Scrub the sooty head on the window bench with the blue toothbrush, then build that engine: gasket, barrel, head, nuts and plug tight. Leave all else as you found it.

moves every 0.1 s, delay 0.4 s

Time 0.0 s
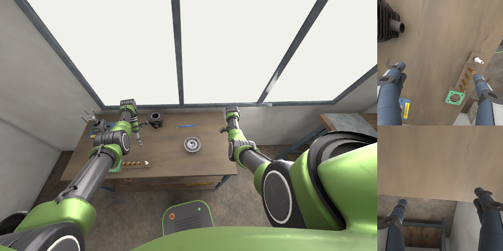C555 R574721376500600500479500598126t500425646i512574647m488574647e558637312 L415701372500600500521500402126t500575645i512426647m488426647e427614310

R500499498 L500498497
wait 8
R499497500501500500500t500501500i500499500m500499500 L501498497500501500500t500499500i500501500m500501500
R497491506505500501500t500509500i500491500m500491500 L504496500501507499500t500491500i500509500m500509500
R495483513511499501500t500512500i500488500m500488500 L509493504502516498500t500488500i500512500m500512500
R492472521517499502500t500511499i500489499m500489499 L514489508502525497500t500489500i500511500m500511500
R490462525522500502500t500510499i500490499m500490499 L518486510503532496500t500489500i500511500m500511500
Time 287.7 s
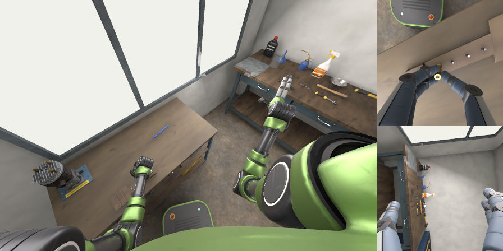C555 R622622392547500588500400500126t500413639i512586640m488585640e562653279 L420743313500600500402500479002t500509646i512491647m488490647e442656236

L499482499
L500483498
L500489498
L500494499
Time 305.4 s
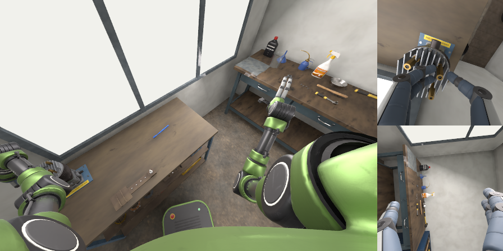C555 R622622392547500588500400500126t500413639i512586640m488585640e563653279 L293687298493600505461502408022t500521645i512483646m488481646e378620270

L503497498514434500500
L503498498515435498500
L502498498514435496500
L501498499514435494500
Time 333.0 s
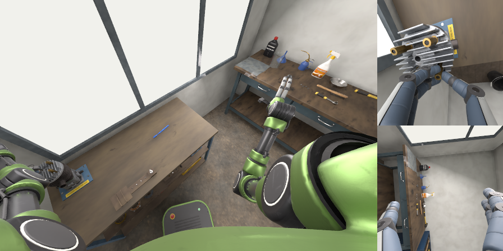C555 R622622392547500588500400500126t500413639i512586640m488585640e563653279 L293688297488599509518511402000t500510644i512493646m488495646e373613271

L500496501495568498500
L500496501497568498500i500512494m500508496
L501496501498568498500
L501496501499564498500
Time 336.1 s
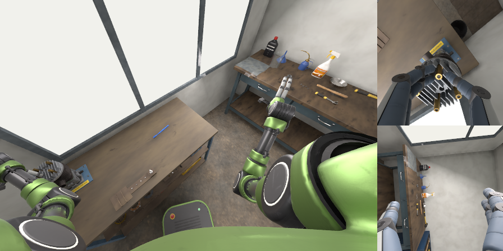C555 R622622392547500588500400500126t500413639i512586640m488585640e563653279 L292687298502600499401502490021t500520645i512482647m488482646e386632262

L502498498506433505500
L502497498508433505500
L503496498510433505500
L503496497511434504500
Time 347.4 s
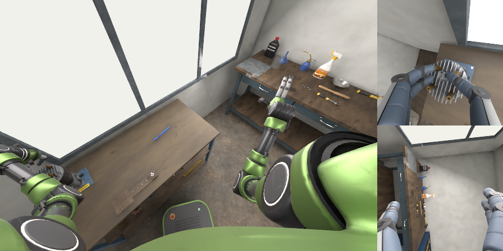C555 R622622392547500588500400500126t500413639i512586640m488585640e563653279 L294675311453587488547536580023t500521646i512481647m488481647e388632263

L503503502512464492500
L503503502512464492500
L503503502512464492500
L503503502512464492500
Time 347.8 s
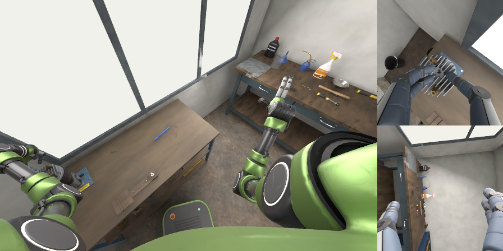C555 R622622392547500588500400500126t500413639i512586640m488585640e563653279 L295677312470594483505519598023t500521646i512481647m488481647e387632263

L503503502512464492500
L503504501512466492500
L502503501511470493500
L502503500509476494500
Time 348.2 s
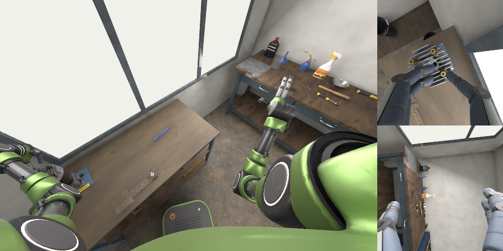C555 R622622392547500588500400500126t500413639i512586640m488585640e563653279 L296678313486598487463507593023t500521646i512481647m488481647e387631263

L502501500506485496500
L502500500
L501499500501498500500
hold
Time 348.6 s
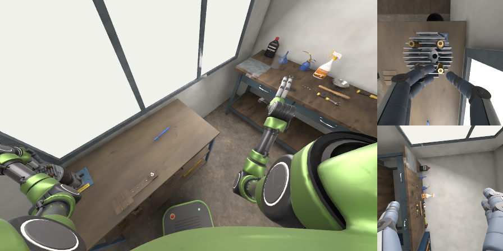C555 R622622392547500588500400500126t500413639i512586640m488585640e563653279 L297679314498600497434501575023t500521646i512481647m488481647e387632262

hold
L501499498499487500500t500498500i500501500m500501500
L501499498499484499500
Lt500499500
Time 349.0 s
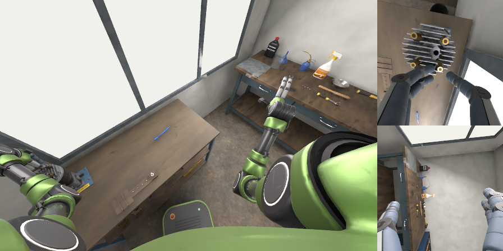C555 R622622392547500588500400500126t500413639i512586640m488585640e563653279 L297680314500600500427500569023t500521646i512481647m488481647e387632262

hold
hold
hold
L501498499
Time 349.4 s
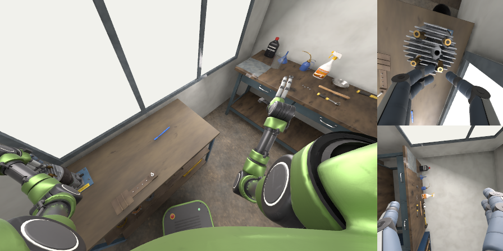C555 R622622392547500588500400500126t500413639i512586640m488585640e563653279 L297680314501600500419501558020t500519646i512482647m488481647e387632263

L501497499
L501496499
L501498499500501500500
L500510500500507501500
L500522501500514501500
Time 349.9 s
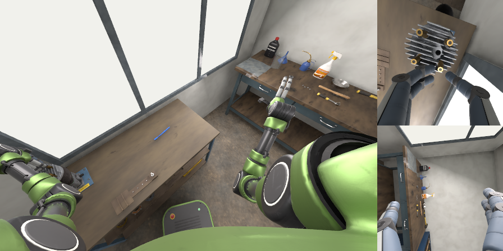C555 R622622392547500588500400500126t500413639i512586640m488585640e563653279 L297680314501600499418501558020t500519646i512482647m488482647e387632263

L500521500501515501500
L500511500501513501500
L500502499501510501500
L501499499500512501500
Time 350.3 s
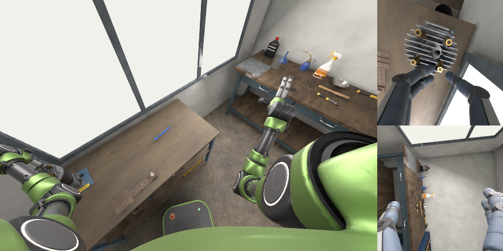C555 R622622392547500588500400500126t500413639i512586640m488585640e562653279 L297684314500600499425501566020t500519646i512482647m488482647e387632263

L502499499500528501500
L503499499500547502500
L502499499501560504500
L501498499501565505500
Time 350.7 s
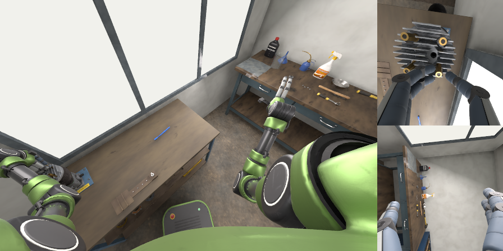C555 R622622392547500588500400500126t500413639i512586640m488585640e563653279 L297686314499600500433500574020t500519646i512482647m488482647e386631262

L502499499500567507500
L502498499499567509500
L503498499498567510500
L503498499497567512500
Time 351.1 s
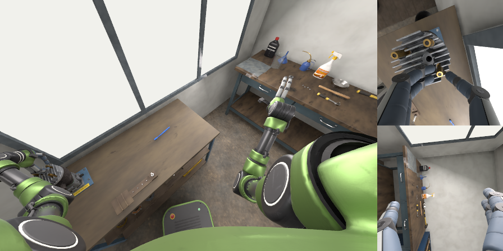C555 R622622392547500588500400500126t500413639i512586640m488585640e563653279 L297686314496600500490499600020t500519646i512482647m488482647e380627261

L504498499496566513500
L504499499494566514500
L503499498492565514500
L503499497490565514500
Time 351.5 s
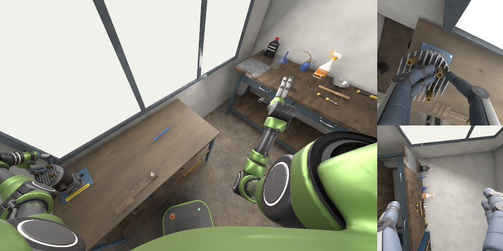C555 R622622392547500588500400500126t500413639i512586640m488585640e563653279 L298686314484599506573507568020t500519646i512482647m488482647e373617264

L503498498488564513500
L503499498486564511500
L502500499484564509500
L501501498484561507500
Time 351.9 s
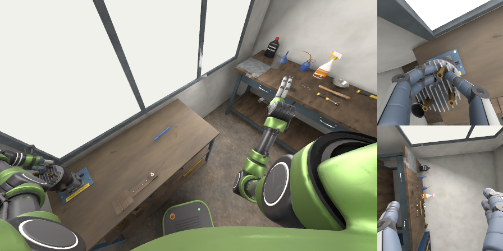C555 R622622392547500588500400500126t500413639i512586640m488585640e563653279 L298686314476596512597524505020t500519646i512482647m488482647e371611268

L501502499488543504500
L501503498
hold
hold
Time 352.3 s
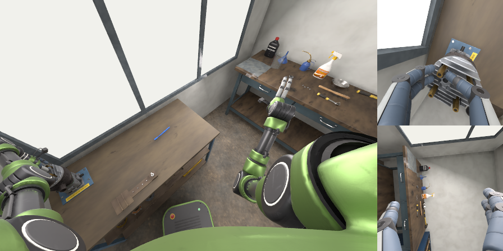C555 R622622392547500588500400500126t500413639i512586640m488585640e563653279 L298687314475596516568529433020t500519646i512482647m488482647e373611274

L501501499
hold
Lt500502501
Lt500497501i500505500m500505500
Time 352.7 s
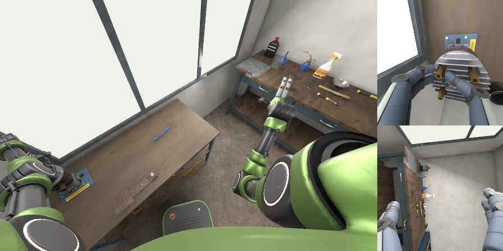C555 R622622392547500588500400500126t500413639i512586640m488585640e562653279 L298687313477596515554525420019t500518645i512482647m488482647e373610275

L501501499500502500500t500496501m500506500
L500501499499504500500t500495500i500506500m500506500
L500501499499507501500t500495500i500506500m500506500
L500500499498510501500t500499500i500506500m500506500
L500500499494522501500i500506500m500506500
L499500500490535500500t500495498i500504498m500504498
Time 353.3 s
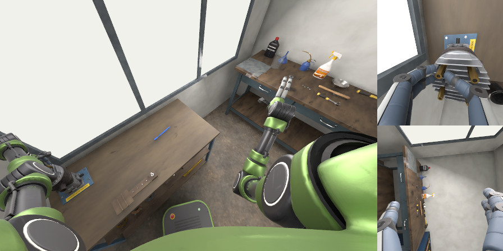C555 R622622392547500588500400500126t500413639i512586640m488585640e562653279 L298687313477596514553525419011t500514646i512486647m488486647e373610276

L498500500487550499500t500486494i500509495m500509495
L498499500486559498500t500479489i500514492m500514492
L498498500486564498500t500478488i500514493m500514493
L498498501487566497500t500480489
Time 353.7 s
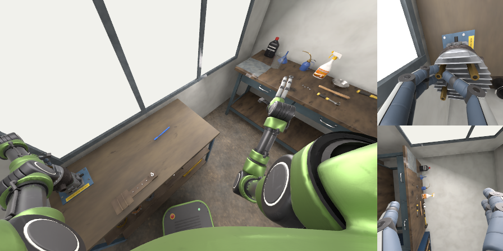C555 R622622392547500588500400500126t500413639i512586640m488585640e562653279 L298688313480597513531519407005t500513646i512491647m488491647e374610277

L499497502489567497500t500481490m500511495
L499498502491567497500i500515493
L500498502493567496500i500518491m500508496
L501498501495567496500m500505497
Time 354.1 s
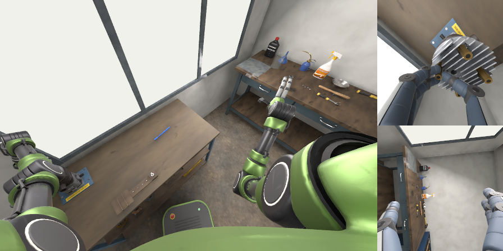C555 R622622392547500588500400500126t500413639i512586640m488585640e563653279 L297688313490599508469505405000t500509644i512492646m488495645e380616277

L502498501497568496500i500516493m500508496
L503498501499564496500
L503497500500545498500i500518492m500504498
L503497500501523499500i500516492m500505497
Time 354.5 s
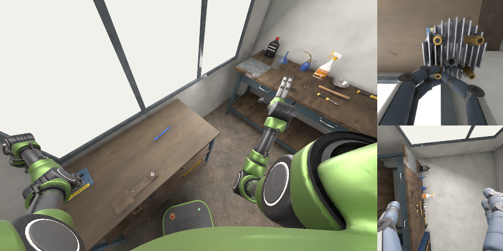C555 R622622392547500588500400500126t500413639i512586640m488585640e563653279 L297688314501600500406501466000t500508643i512491646m488499643e385625272

hold
hold
hold
Li500512494
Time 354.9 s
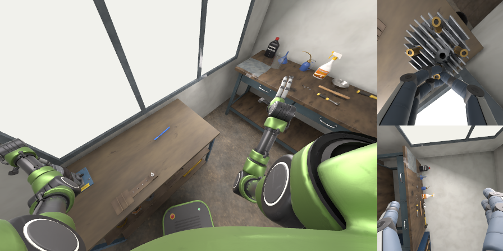C555 R622622391547500588500400500126t500413639i512586640m488585640e564653279 L297688314504600496403504524000t500507643i512495645m488502642e387629267

Lt500489495i500506497m500498500
Lt500502500i500495500m500487503
Lt500512502i500487502m500480505
Lt500513503i500486502m500478506
Lt500510502i500486502m500475506
L506499498501500499500t500504501i500488501m500474506
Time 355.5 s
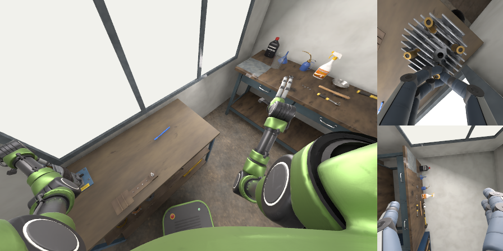C555 R622622391547500588500400500126t500413639i512586640m488585640e563653278 L296688314503600496403504525000t500508643i512495645m488502642e386629267

Lt500501500i500494500m500477504
Li500501500m500496501
Lm500505500
L500499500i500504500m500508499
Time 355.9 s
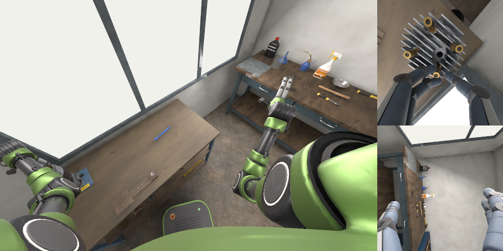C555 R622622391547500588500400500126t500413639i512586640m488585640e563653278 L297688314504600496403505526023t500520646i512479647m488480646e386629267

L500493500
L501486499501498500500
L501480498504493499500
L502480497507487498500m500501500
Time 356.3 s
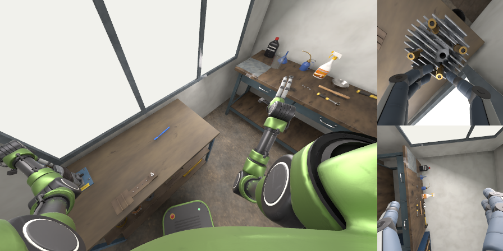C555 R622622392547500588500400500126t500413639i512586640m488585640e563653279 L297688314504600497403505526025t500520646i512479647m488477647e386629267

L501483496511479496500
L500488495514472495500
L500492494516468494500
L500494495516466494500
